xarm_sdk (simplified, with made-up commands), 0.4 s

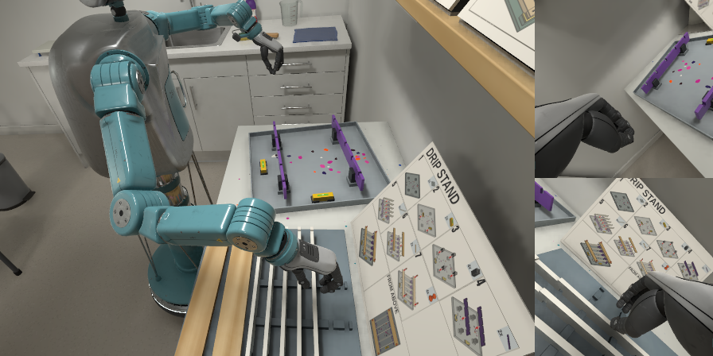R 395 -655 94, 0 0 -100, 97 -25 0, 19, tips 15 30 125, 21 63 125, 4 64 126. L 483 158 211, 0 0 -100, -95 32 0, 0, tips 14 -42 123, 21 -50 125, 4 -49 124. Base. Camera 282 -989 675, 9 76 -65, 98 -19 -8
right.set_servo_cartesian([395.2, -654.6, 93.8, 179.9, -0.2, 75.4])
right.set_gripper_position(164)
right.move_thumb(15.0, 30.1, 124.6)
right.move_index(20.8, 63.3, 125.5)
right.move_middle(4.3, 63.9, 125.6)
left.set_servo_cartesian([483.3, 158.4, 211.5, -180.0, -0.1, -108.5])
left.set_gripper_position(0)
left.move_thumb(14.5, -42.2, 123.4)
left.move_index(21.0, -50.1, 125.4)
left.move_middle(4.3, -48.6, 124.1)
base.move(0.0, 0.0, 0.0)

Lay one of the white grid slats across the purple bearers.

right.set_servo_cartesian([394.4, -656.2, 87.6, 179.8, -0.1, 75.1])
right.set_gripper_position(167)
right.move_thumb(15.0, 30.2, 124.6)
right.move_index(20.8, 63.2, 125.5)
right.move_middle(4.3, 64.0, 125.6)
left.set_servo_cartesian([483.3, 158.6, 211.5, -180.0, -0.1, -108.5])
left.move_thumb(16.4, -53.1, 119.5)
left.move_index(20.1, -41.8, 122.1)
left.move_middle(4.5, -46.1, 122.9)
